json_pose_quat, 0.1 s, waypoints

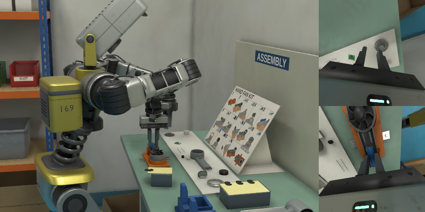R 335 98 57, 0 0 -100, -96 27 0, 17. L 504 287 67, 0 0 -100, 75 66 0, 30. Base. Camera -391 -1391 604, 44 87 -23, 89 -45 1
{"right": {"position": [0.335, 0.098, 0.057], "rotation": [0.000, -0.603, 0.798, 0.002], "gripper": 0.017}, "left": {"position": [0.504, 0.287, 0.067], "rotation": [0.003, 0.414, 0.910, -0.002], "gripper": 0.030}, "base": [0.000, 0.000, 0.000]}

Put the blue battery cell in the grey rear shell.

{"right": {"position": [0.334, 0.098, 0.054], "rotation": [-0.001, -0.603, 0.798, 0.003], "gripper": 0.010}}
